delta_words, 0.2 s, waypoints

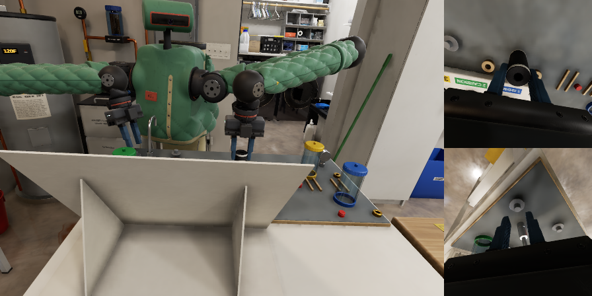R -281 343 730, 26 95 -15, 48 0 88, 28. L 79 325 641, 0 100 0, 100 0 2, 37. Base. Camera 1314, 3 43 90, 100 -6 0

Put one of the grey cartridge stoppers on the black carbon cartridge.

R up 1 away 1 L left 18 up 57 near 27 tipaway 0 close 37 B500500500
